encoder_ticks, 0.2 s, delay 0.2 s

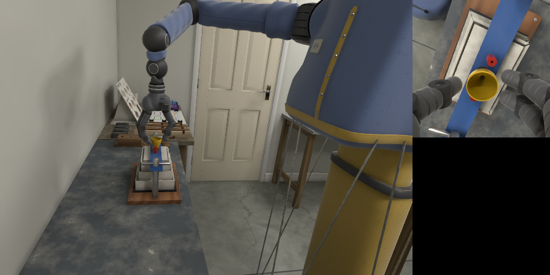R joints 98 48 -115 119 -70 -3 140, 632 -263 199, -2 1 -100, 95 33 -1, 50, tips 0 -37 177, 15 35 179, -15 36 179. Torso joints 897. Camera 671 725 551, -22 -92 -33, -97 20 9
3167,2592,734,3401,1247,2010,3643,50,0,-37,177,15,35,179,-15,36,179,897

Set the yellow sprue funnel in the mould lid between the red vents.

3223,2586,751,3431,1217,2062,3697,50,0,-37,177,15,35,178,-15,36,179,897
